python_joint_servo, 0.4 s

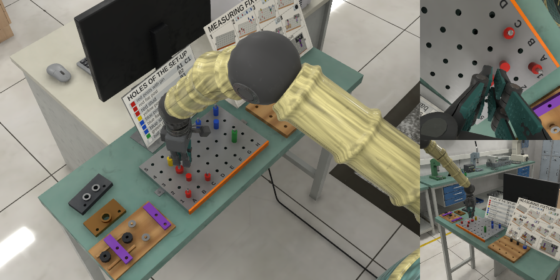R joints 121 -20 -5 87 25 -36 137, 819 -72 89, 0 -1 -100, -60 80 -1, 6. Torso joints 768. Camera 136 356 1212, 48 -38 -79, -64 -77 -3
arm.servo_j([2.114, -0.342, -0.092, 1.515, 0.432, -0.624, 2.384])
arm.gripper.move(0.006)
torso.move(0.768)

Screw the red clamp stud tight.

arm.servo_j([2.115, -0.343, -0.087, 1.520, 0.434, -0.621, 2.710])
arm.gripper.move(0.000)
torso.move(0.767)
